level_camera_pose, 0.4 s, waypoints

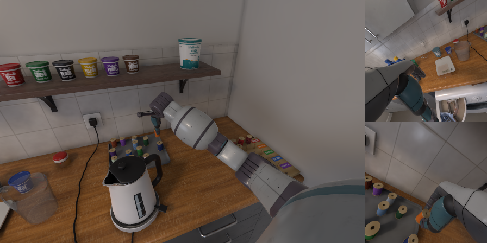R -140 523 777, -2 99 10, -25 -11 96, 11, tips 21 35 153, 23 78 155, 9 54 86. L -603 306 -72, 0 100 0, 64 0 -77, 119, tips 21 14 152, 30 -130 154, 6 -130 154. Base. Head -39 32. Camera 631, 0 52 85, 100 0 0
R465631444498599510475489596011t500500500i500500500m500500500 L349576232500600500564500423119t500500500i500500500m500500500 B500500500 E500500

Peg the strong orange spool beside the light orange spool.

R490628440498599510484490598000t502513497i501489497m500500495
